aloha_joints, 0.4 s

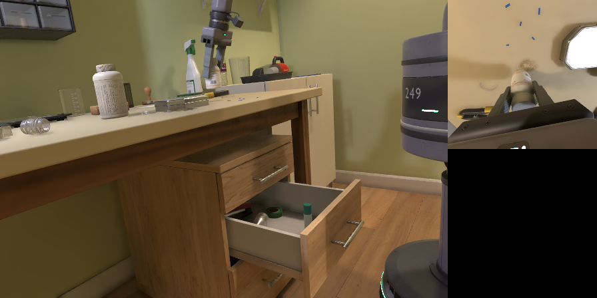R joints 38 57 55 -15 58 -16, 582 -425 537, 25 -19 -95, 61 79 0, 50. Torso joints 27. Camera 646 620 504, -7 -97 -21, -99 10 -11
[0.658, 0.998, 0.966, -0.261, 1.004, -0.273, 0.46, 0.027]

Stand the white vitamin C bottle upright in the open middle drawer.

[0.656, 0.969, 1.006, -0.259, 0.993, -0.268, 0.40, 0.027]
